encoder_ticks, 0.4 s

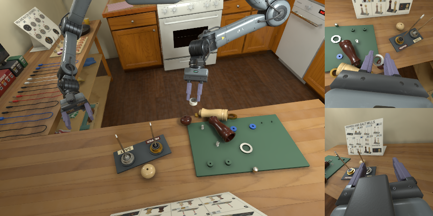R joints 15 42 -41 87 -8 15 38, 580 -171 186, 70 69 -18, 70 -71 0, 78. L joints -13 53 -53 133 48 -55 -154, 353 238 168, 71 3 -71, 3 -100 0, 32. Torso joints 700. Base. Camera 898 328 686, -64 -28 -71, -29 95 -11
2216,2531,1579,3035,1951,2223,2484,78,1902,2655,1444,3559,2597,1425,297,32,700,0,0,2048

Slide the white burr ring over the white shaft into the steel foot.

2216,2531,1578,3034,1951,2223,2483,78,2147,2497,1334,3477,2606,1274,231,0,701,0,0,2048
